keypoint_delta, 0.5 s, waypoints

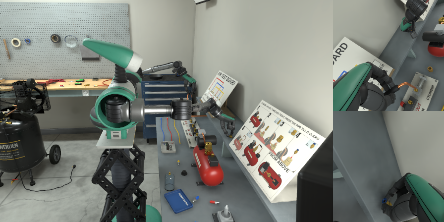R 380 603 1139, 14 87 -48, 96 0 29, 0, tips 15 37 123, 16 59 124, 7 45 62, -10 43 56, -22 42 51. L 170 445 1483, 1 100 0, -89 1 45, 8, tips 15 -35 123, 24 -58 125, 6 -58 125, -10 -43 56, -22 -42 51. Base. Camera 818, 0 37 93, 100 0 0

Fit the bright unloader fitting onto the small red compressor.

R500477499504499502496499499t500503499i500497499m500500501r500500502l500500501 L500500500508500496493500503t500488496i499506497m500506498r500500500l500500500
